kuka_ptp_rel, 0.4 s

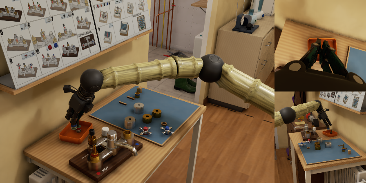R joints 109 22 70 61 86 72 -120, 1062 -181 99, 47 -17 -87, -35 -94 0, 7. Torso joints 461. Base. Camera 577 797 781, 19 -87 -46, -97 -23 3

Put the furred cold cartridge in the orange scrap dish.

PTP_REL {A1 -0.18, A2 -0.29, A3 0.01, A4 -0.64, A5 0.10, A6 -0.07, A7 -0.33}
GRIP(0.0)
